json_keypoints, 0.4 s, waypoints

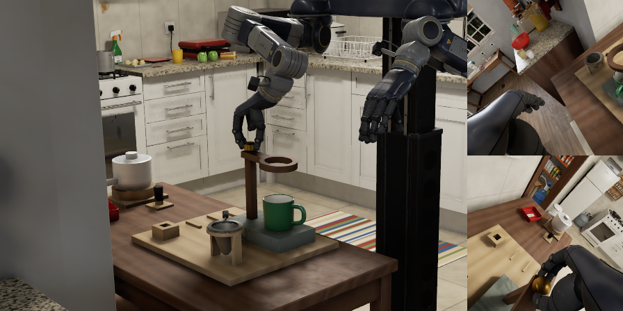R 501 2 1096, 0 -1 -100, 18 -98 1, 23, tips 16 27 124, 23 65 125, 6 65 125, -10 43 56, -22 42 51. L 409 343 1160, 0 0 -100, -100 0 0, 96, tips 15 12 123, 21 -106 124, 4 -106 125, -13 -107 122, -28 -104 102. Base. Camera 1707 1436 1525, -61 -76 -24, -77 63 -3
{"right": {"points": [501.0, 3.1, 1215.8, 497.1, 23.3, 1095.6, 504.9, -18.8, 1095.9], "thumb": [15.7, 26.9, 124.3], "index": [23.5, 64.9, 125.4], "middle": [6.1, 64.7, 125.4], "ring": [-9.7, 43.0, 55.9], "little": [-21.9, 41.9, 50.9]}, "left": {"points": [409.4, 343.5, 1280.0, 351.1, 343.3, 1160.1, 467.1, 343.3, 1159.8], "thumb": [15.1, 12.0, 123.1], "index": [21.1, -105.7, 124.2], "middle": [4.0, -106.2, 125.3], "ring": [-12.5, -106.9, 121.5], "little": [-28.1, -104.4, 102.2]}, "base": [0.0, 0.0, 0.000]}

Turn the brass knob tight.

{"right": {"points": [501.2, 3.4, 1216.2, 498.4, 25.6, 1096.0, 503.6, -20.4, 1096.3], "thumb": [15.6, 25.1, 124.2], "index": [23.6, 67.8, 125.1], "middle": [6.2, 67.5, 125.3], "ring": [-9.9, 42.9, 55.8], "little": [-21.4, 41.6, 51.5]}, "left": {"points": [409.2, 343.0, 1280.2, 351.0, 343.0, 1160.3, 467.0, 343.0, 1160.1]}, "base": [0.1, -0.1, 0.000]}
